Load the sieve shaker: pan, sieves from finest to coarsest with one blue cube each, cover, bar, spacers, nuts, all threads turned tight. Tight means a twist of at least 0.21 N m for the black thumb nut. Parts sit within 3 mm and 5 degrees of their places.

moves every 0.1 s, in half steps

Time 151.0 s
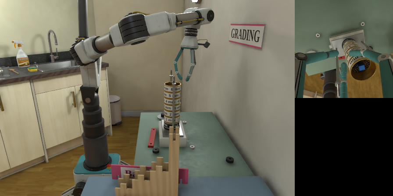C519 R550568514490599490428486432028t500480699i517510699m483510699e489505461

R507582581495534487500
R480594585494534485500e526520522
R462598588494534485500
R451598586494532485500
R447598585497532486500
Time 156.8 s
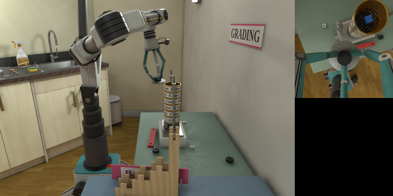C519 R515566522518598494426509433028t500481698i518511699m482511699e469505445

R531440408498466499500e428528452
R554466411498466499500
R572490425498470499500t500516495i474486489m524485490
R576504442497474497500
R561514462497482497500
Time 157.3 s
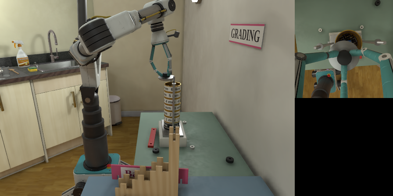C519 R526560505519598498444509418028t500481698i518511699m482511699e460510438

R540516480499488496500
R517512492500494498500
hold
hold
hold
hold
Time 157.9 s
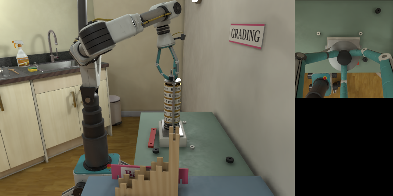C519 R531562502521598499449510415028t500481698i518511699m482511699e460512438

hold
R499500504497500503500
R499504506495500505500
R499508506495500505500
R499510506m525486490
R497512503499500502500
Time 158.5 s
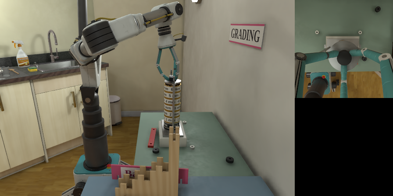C519 R531564502518598496449506415028t500481698i518511699m482511699e462511439

R497514503
R497512503
R499510502t500512497i481489493m519490493
Rt500504499i493496498m507496498
Rt500499500i500501500m499500500
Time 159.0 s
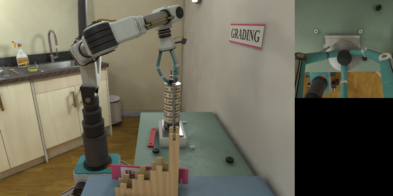C519 R531566502517598496448506414029t500480698i518511699m482511699e462512439

Rt500499500i501501500m499501500
Rt500499500i501501500m499501500
Rt500498500i502501500m498501500
Rt500497500i502501500m498501500
Rt500498500m497501500
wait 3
Rm498501501
hold
Rm498502501
hold
hold
R497488503
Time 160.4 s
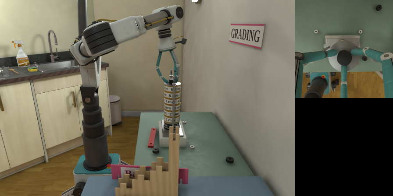C519 R531567502517598496448506414037t500476698i522513699m478513699e462512439

R497476503
R497458503m498501500
R494448501t500499500i501501500e492480502
R479454499t500498501m500499500e485486497
R458472496500500502500t500497501
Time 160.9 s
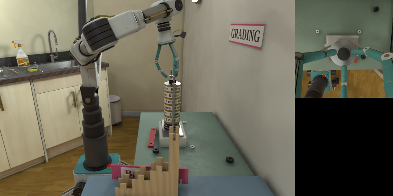C519 R530559502517598496449506414041t500474699i523514699m476514699e462509440

R430500490501500504500i501500500
R411524483501502504500
R406552476501504506500
R410576470502506508500
R427596464502508510500
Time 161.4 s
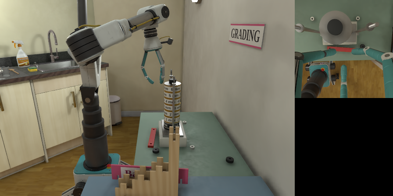C519 R512568497514599497446505416042t500473699i523514699m477514699e451517433

R443610462502510508500
R458618461504512507500
R466622461504514507500
R472624460502514508500
R476624461502514508500
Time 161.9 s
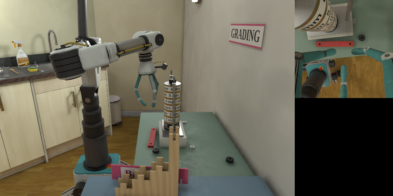C519 R504594488508600498439504421042t500473699i523513699m477514699e436530428

R478624460501512506500
R478624460501512506500t500497500i503502500m497502500
R480624460501512506500t500494500i505503500m495503500
R482622461501514506500i505503500m495503500
R483612465501512506500
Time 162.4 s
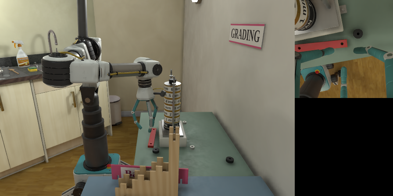C519 R500620480503600499431501427053t500467699i528516699m472516700e428536427

R485596471501510506500
R488572478501508504500
R492548485
R494524493
R498508499
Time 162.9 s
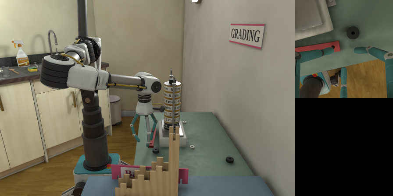C519 R498633475500600500428500431054t500467699i529517699m471517700e427537427

hold
R499498502
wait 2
R499508504498502500500
R499518504
R499526504
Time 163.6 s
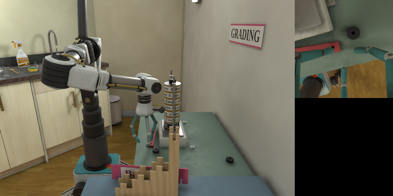C519 R498635476500600499428500431054t500467699i529517699m471517700e428537427

R499526502
R494518501
R487508499
R478500495t500499500
R469498489
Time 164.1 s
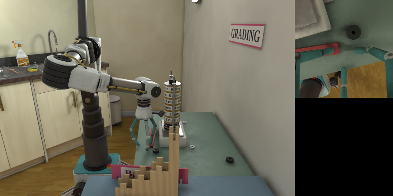C519 R496639475500600499427499431054t500466699i529517699m471517700e428537427

R464498486
R461500485
R461500485
R462498487
R469498489t500501500
